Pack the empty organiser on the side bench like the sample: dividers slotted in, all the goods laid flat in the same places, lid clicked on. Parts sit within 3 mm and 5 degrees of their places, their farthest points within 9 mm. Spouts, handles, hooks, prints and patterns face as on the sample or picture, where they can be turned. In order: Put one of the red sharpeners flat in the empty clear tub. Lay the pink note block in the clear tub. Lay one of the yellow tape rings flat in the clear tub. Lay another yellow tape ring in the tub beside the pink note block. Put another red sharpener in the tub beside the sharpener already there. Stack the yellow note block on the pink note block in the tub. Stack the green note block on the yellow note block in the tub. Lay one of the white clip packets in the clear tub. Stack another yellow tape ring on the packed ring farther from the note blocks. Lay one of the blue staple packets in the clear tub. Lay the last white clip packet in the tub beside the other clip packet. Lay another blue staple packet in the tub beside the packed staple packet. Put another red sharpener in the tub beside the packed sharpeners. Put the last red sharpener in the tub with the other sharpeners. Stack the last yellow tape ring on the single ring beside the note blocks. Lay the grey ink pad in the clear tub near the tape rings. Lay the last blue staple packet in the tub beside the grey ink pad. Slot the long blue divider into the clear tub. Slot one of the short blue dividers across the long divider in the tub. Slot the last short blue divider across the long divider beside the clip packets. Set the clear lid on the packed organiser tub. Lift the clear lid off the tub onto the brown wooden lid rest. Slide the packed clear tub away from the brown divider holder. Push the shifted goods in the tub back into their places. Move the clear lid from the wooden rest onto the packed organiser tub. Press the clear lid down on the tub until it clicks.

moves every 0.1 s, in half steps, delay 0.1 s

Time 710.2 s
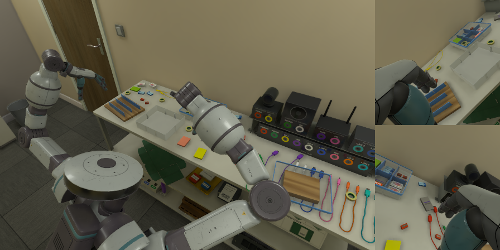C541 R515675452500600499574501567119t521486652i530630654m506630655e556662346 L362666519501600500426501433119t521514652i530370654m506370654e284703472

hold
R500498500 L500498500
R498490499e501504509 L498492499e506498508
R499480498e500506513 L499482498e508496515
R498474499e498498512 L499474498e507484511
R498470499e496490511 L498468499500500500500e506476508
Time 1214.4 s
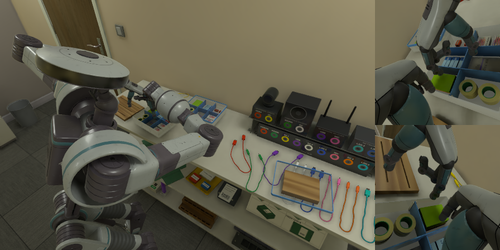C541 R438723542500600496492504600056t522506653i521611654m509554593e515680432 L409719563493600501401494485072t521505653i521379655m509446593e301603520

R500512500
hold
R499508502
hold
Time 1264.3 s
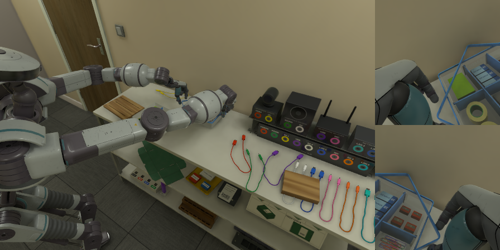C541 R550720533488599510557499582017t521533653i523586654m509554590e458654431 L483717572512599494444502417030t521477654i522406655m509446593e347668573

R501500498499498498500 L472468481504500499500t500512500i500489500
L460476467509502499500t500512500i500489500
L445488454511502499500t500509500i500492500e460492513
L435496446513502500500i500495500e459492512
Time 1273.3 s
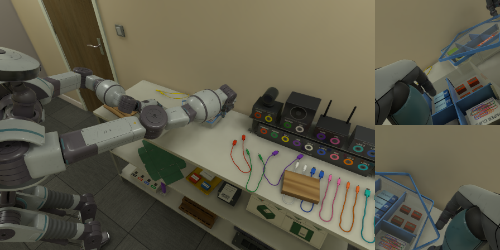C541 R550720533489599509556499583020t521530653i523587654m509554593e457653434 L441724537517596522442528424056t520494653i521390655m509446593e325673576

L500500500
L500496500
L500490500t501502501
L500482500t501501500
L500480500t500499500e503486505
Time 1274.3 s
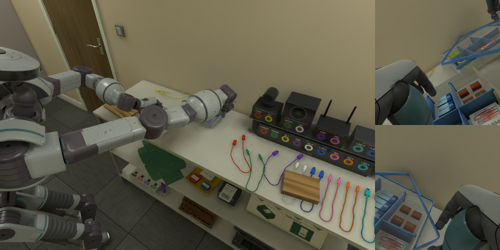C541 R550720533489599509556499583020t521530653i523587654m509554593e457653433 L441721537517596522442528424057t521495653i521390655m509446593e326671576

L500484500
L502472501
L504464499497500503500
L516464495488498511500
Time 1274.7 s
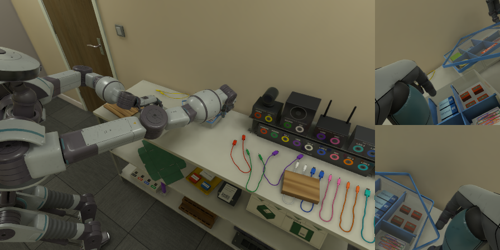C541 R550720533489599509556499583020t521530653i523587654m509554593e457653433 L441717537517596522442528424057t521495653i521390655m509446593e326670577

L533472489478498518500
L551486484465496525500e563488492
Re495494511 L560496483457494531500
L555502484460496529500
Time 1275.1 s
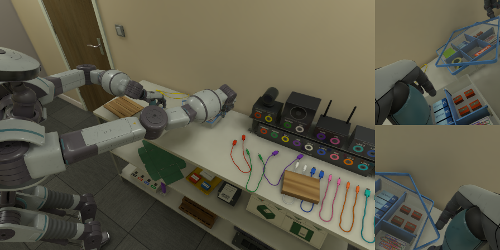C541 R550720533489599509556499583020t521530653i523587654m509554593e457653433 L448712534502600503442503419057t521495653i521390655m509446593e335668576

L544508486468496522500
L523520493481498513500
L509528497492500506500
L502532499
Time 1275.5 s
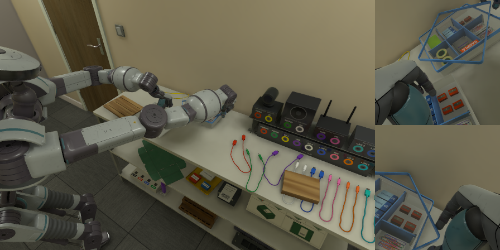C541 R550720533489599509556499583020t521530653i523587654m509554593e457653434 L456715530487598482445478420057t521495653i521390655m509446593e346669572

L501534498
L500532500
L499526502
L500518500
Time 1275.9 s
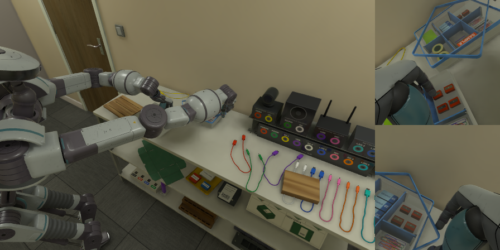C541 R550720533489599509556499583020t521530653i523587654m509554593e457653434 L456722530487598482445478420057t521495653i521390655m509446593e346672571

L500512500
R500500500
hold
hold
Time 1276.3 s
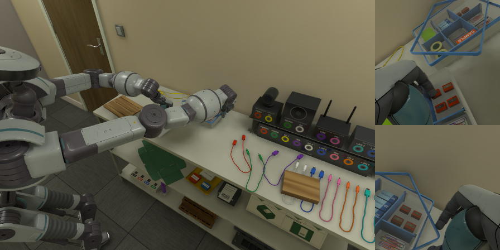C541 R550720533489599509556499583020t521530653i523587654m509554593e457653434 L456724530487598482445478420057t521495653i521390655m509446593e345673571

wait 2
L500504500
L500510500
L500510500
L500508500
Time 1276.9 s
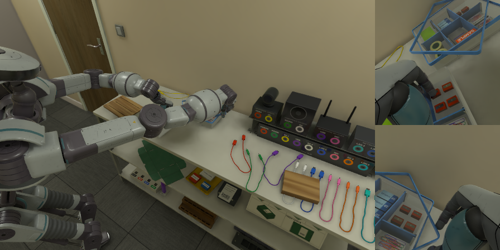C541 R550720533489599509556499583020t521530653i523587654m509554593e456653435 L456725530487598482445478420057t521495653i521390655m509446593e345674571

hold
L498504499
L501504498
hold
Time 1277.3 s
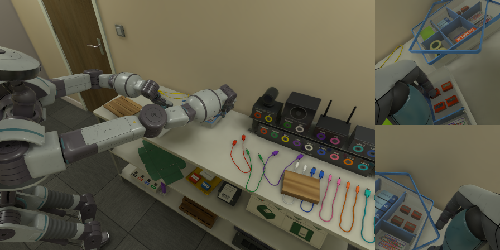C541 R550720533489599509556499583020t521530653i523587654m509554593e456652435 L456726530488598482444478420057t521495653i521390655m509446593e345674571

L502502499
L502502499
hold
L501502498
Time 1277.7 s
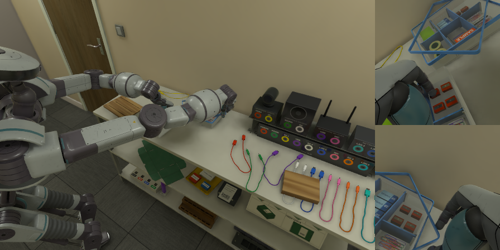C541 R550720533489599509556499583020t521530653i523587654m509554593e456652435 L456726530488598482445479420057t521495653i521390655m509446593e346674571

hold
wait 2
L500500500i501500499
L500496500
L500492500
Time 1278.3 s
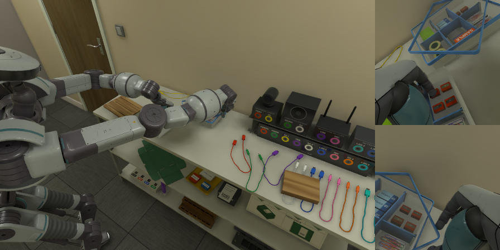C541 R550720533489599509556499583020t521530653i523587654m509554593e456652435 L456726530488598482445478420057t521495653i521390655m509446593e346674571

L499482502
L499474502i499500501e502484507
Re500500500 L500464500e504480507
L501462498e505482504
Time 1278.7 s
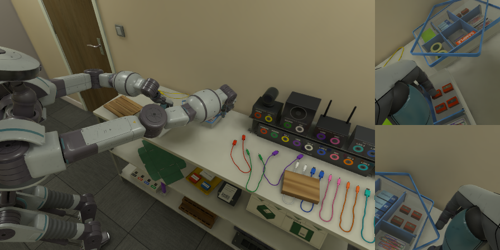C541 R550720533489599509556499583020t521530653i523587654m509554593e457653434 L456722530488598482445478420057t521495653i522389654m509446593e346672571

L500472500
hold
hold
L502500501
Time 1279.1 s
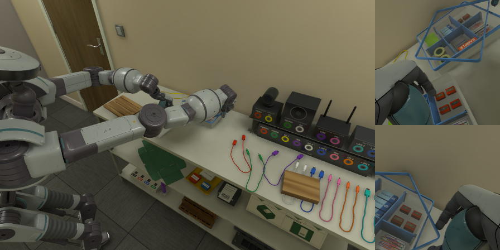C541 R550720533489599509556499583020t521530653i523587654m509554593e456652435 L456717530487598482445478420057t521495653i521390655m509446593e347670572

hold
hold
L500490500t500498500i500502500
L500478500t500494500i500505500
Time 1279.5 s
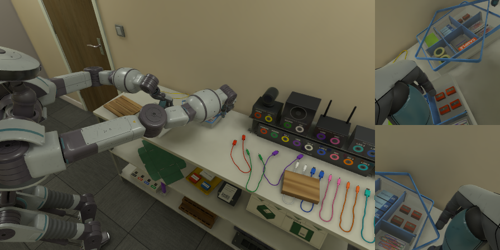C541 R550720533489599509556499583020t521530653i523587654m509554593e456652435 L456717530487598482445478420057t521495653i521390655m509446593e347670572

L504466507501500498500t500491500i500508500
L510460516501500496500t500489500i500510500
L518464531502498494500t500490500i500511500
L528478546504498493500t500490500i501511500
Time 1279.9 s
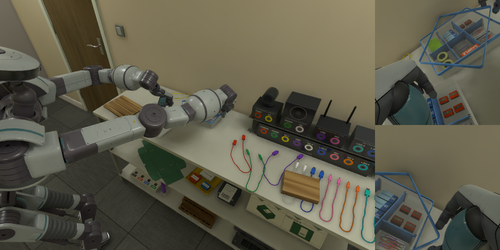C541 R550720533489599509556499583020t521530653i523587654m509554593e456652435 L457710531489598482444479420045t521487654i521397655m509446593e347668572

L536492561505496491500t500491500i501511500e496488505
L541498569506496487500t500491500i501506500e492492506
L544500574507496485500t500492500i501506500e493496504
L545502572507496485500t500496499i501508499m500500499e495500503
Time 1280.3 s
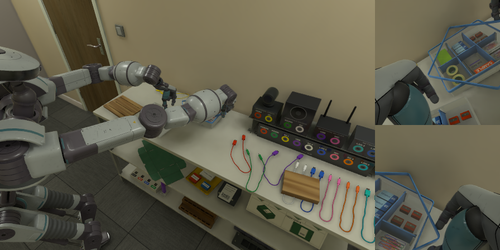C541 R550720533489599509556499583020t521530653i523587654m509554593e457653434 L465707544496599485445485418027t521476654i522410655m509446593e346665573

Re496496505 L544502574507496485500t500501500i500502500m499500500e498500501
L544504574507496485500t500499500i499500500e498502499
L543502572507496485500t501493499i501506499m500500499e501502498
L539508564508498488500t500498500i500499500m501500500e502506499
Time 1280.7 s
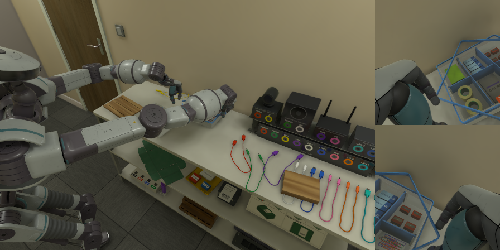C541 R550719533489599509556499583020t521530653i523587654m509554593e457653434 L475707560505599490446494416022t521473653i523414655m508446593e346665573

Re499500502 L531516549505498489500m501500500e502508499
L522526532504498493500m500500501
L510524516
L501522504
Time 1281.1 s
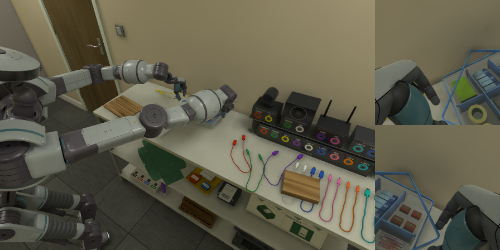C541 R550720533489599509556499583020t521530653i523587654m509554593e456653435 L482710571512599493448500415020t521470653i523414655m509446593e347666573

L500512500501500498500
hold
hold
hold
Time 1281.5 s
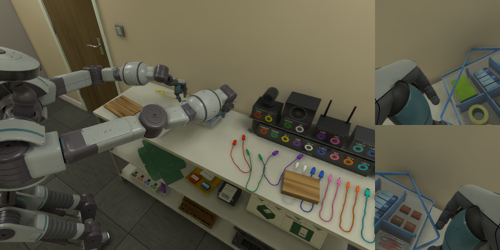C541 R550720533489599509556499583020t521530653i523587654m509554593e457653434 L482713572513599494447501415020t521470653i523414655m509446593e347668572

L500504500
L500510500
Re492488519 L500520500
R499500502e482482530 L500526500
R498498506e491492514 L501528498
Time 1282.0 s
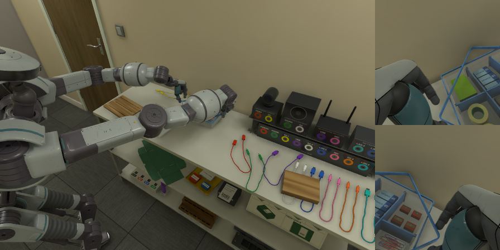C541 R550720532489599509556499583020t521530653i523587654m509554593e456652436 L482716572513599494447501415020t521470653i523414655m509446593e347669572

R497500503500500500500e506508494 L503524497
R497502503e512512483 L508514494
R497500503 L510502495
R494500505 L508500494
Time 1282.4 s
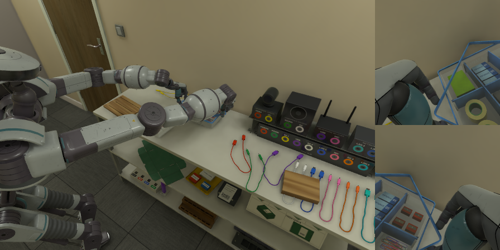C541 R549720534489599509556499583020t521530653i523587654m509554593e456652436 L483720571513599494447501415020t521471653i523414655m509446593e347671571

R494498506 L506498495
R494498505 L505500497t502499500
L505500497
R497500503i500498500 Lt504498500i500501500
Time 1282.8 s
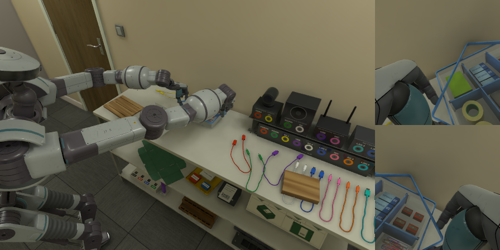C541 R549720534489599509556499583021t520529653i522587654m509554593e458654433 L484720570513599494447501415022t519472653i522413655m509446593e349671571

hold
Rt502500500 Lt505498500
Rt503501500i500497500 Lt505497500
Lt506497500
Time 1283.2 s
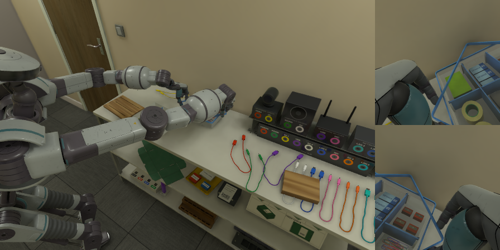C541 R549720534489599509556499583021t520529653i522588655m509554593e458654432 L484720570512599494447502415022t519472653i522413655m509446593e349671571

R494496506 L506496495
R491490508t503501500i500497500 L510490495t506496500
R489478507t504501500 L510476495t507496500
R490464505i500496500 L506462494
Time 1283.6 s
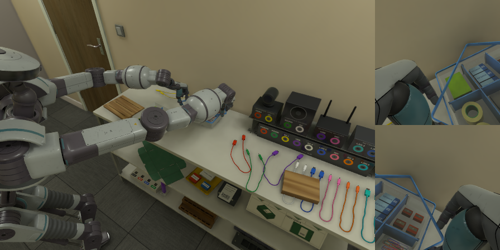C541 R548718534489599508556499583021t520529653i522588655m509554593e459654431 L484719570512599494447501415022t518472653i522413655m509446593e349671571

R482452503502502501500 L497452495501502498500t509495499e498478508
R470448497502504501500t505501501i501494499 L490450499501506498500t510494499e486474512
R452460487501510502500 L481456500500510500500
R439472481501514502500i501493498 L472470502498514499500t510494499i500502499
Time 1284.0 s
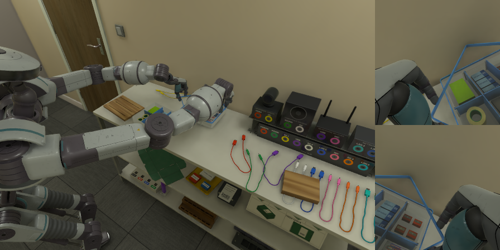C541 R545709533490599509559499581022t520529653i522588656m509554593e465654420 L482710571513599494445502417022t518472653i522413655m509446593e348667572

R422484474501516502500t505502500 L463482503498520499500t511494499i500503499
R406490471501520502500i501493498e530508396 L455490505498522499500
R393496467501524502500t506503500e523504405 L448494505498526499500t506495500
R381500464501526502500i501492499e516506415 L444496506498528499500t504491499i501507499m500500497
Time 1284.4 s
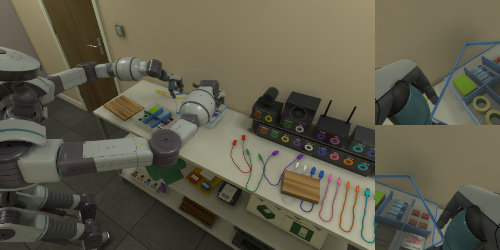C541 R530706526492599510571499571022t520529654i522588655m509554593e473656397 L473707572511599493433502426022t519472653i522413654m509446593e337664576

R376500462501528502500t506503499i501492499e509510430 L442496505498530499500t504486498i502512498m500501496
R371500462501530504500t506503499e506512447 L443500501498530499500t505484497i502513497
R373498465501530504500e503510463 L446500500498532499500t506486498i502512498m500500496
R371500469499528502500i501492498e500512479 L446500498498532499500t506488498i501510498m500500496
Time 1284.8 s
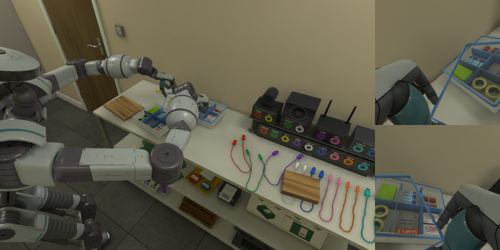C541 R505706516494599513585498553022t521528653i522587655m509554593e475657380 L460707575509599491419502442020t516471653i522414654m509446590e321661580

R371498471499528502500t506504499e497512495 L447496496496532499500t506490499i501509499m500500496
R368500472499530502500e495514509 L448498492496532499500t507491499i501508499m500500496
R368500474499530502500t506505500i501492499e495514524 L449498490498532499500t507492499i501506499m500500496
R369500476499528502500t507506500e493518537 L451500489498532499500t507494499i500505499m500500496
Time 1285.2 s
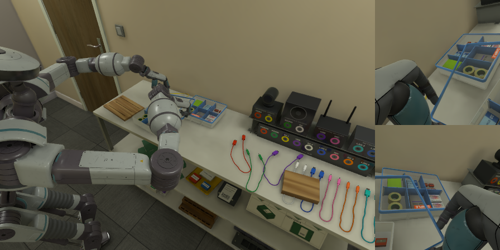C541 R479707508497599514595498533022t521528653i522587654m509554593e475660377 L448706575507599489408502462021t516471653i522413655m509446584e307656581

R377502479498526501500e490522547 L456504486498532501500t507496499i500503499m500499497
R391506485498524501500i501491499e489524551 L460508486498528501500t507496500m500499500
R411516489499520502500e485528548 L467518484496522501500m500500502
R432524496499516502500t507506499e486526540 L476526484496518499500t508491499i501507499
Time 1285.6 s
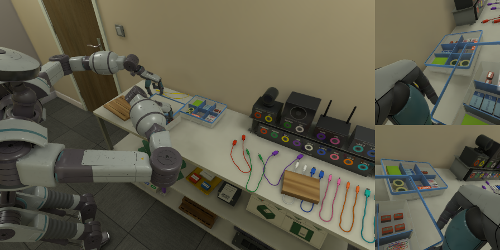C541 R455708502500599515599498514021t521529653i522587655m509554593e473665383 L438708575504599488402502481023t516472653i522413654m509445582e297653581

R452528500499510502500i501490498 L486530485498512499500t508487498i501511498m500499500
R470532503499506502500 L493536488498508501500t508487498m500499498
R486532504 L498536487498504501500m500499497
R495522509500500500500t507507500 L502524488t508489498i501509498m500500497
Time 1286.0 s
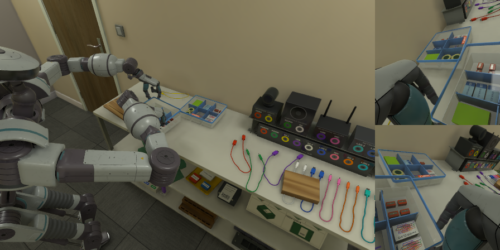C541 R447714500500599514600499506021t521528653i522587655m509554593e471671388 L434714574503599487401501488022t517471653i522413655m509445582e293653580

R497512510 L502514488t508489499
Lt508490499i501508499
Rt508508499i502490498
hold
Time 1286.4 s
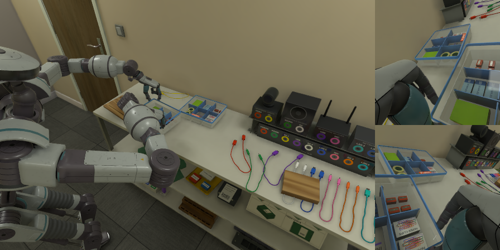C541 R447717500500599513600499506021t521529654i522587655m509554593e470673388 L434717574503599487401501488022t517471653i522413655m509445579e293654580

Ri502489497 L504502489t509492499i501507499
R498498506t508508498 L503502490t508494499i500504499
R498500501 L502504494498502499500t507495500i500503499m500500501
R498504499 L502508494t507496500m500500503
R497508497 L502512494t507494499i500505499
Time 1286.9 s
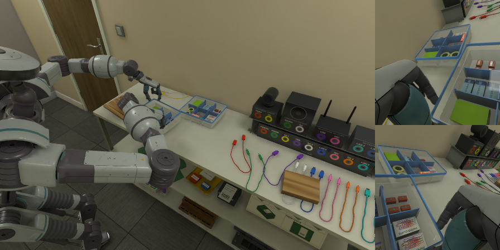C541 R447717500500599514600499507021t522529653i522586654m509554593e470673388 L434717574503599487401502489022t517472653i522413655m509445579e293654580

R498510499501502498500t506509498 L502512492t507491499i501508499m500500501
R500508500 L502508492501502498500t507489498i501509498m500500499
R499504502t504510499 L502506492t506489498i501510498m500500498
Ri501490499 L500502494i501509498m500500498
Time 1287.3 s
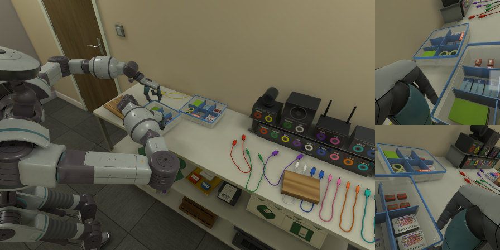C541 R446719499501599514600498506021t523528653i523586654m509554593e470674387 L435719574504599487401502490021t518471653i522414654m509445581e293655580

Lt506490499
Li501508499m500499499
Rt504510498
L501502496t506491499i501507499
R501500504t503510498 L501504498498498499500t506494499i501506499
